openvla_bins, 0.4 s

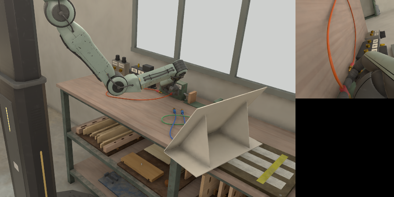R 148 -28 1687, 38 63 68, -74 -24 63, 2, tips 24 41 129, 25 69 130, 8 54 75, -14 53 66. Base. Camera 694, 5 -91 -40

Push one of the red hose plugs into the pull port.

132 127 131 128 127 128 0 128 130 127 128 127 128 128 128 129 128 127 129 128 128 128
